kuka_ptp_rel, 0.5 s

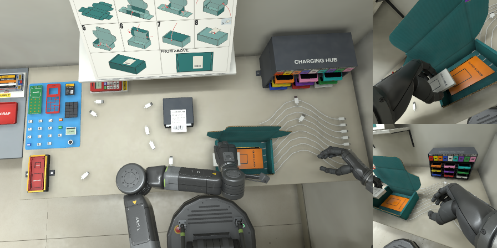R joints -9 54 37 118 91 -76 26, 375 -359 977, 3 65 -76, 100 -4 0, 26, tips 15 27 124, 21 67 125, 4 67 125, -13 68 122, -28 70 109. L joints 81 15 -81 116 47 -102 89, 412 -29 932, -4 1 -100, -100 5 4, 45, tips 15 -14 124, 21 -73 125, 4 -73 125, -12 -73 121, -27 -88 109. Torso joints 267. Base. Camera 315 127 1984, 22 -1 -98, -5 -100 0

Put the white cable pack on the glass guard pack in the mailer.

R: PTP_REL {A1 0.00, A2 0.01, A3 -0.10, A4 0.08, A5 -0.09, A6 0.06, A7 0.08}
R: GRIP(25.8)
L: PTP_REL {A1 2.32, A2 -9.68, A3 -3.72, A4 -10.06, A5 0.38, A6 2.70, A7 2.37}
L: GRIP(30.3)
L: SET_ring({ring_x -0.2, ring_y -1.3, ring_z 0.6})
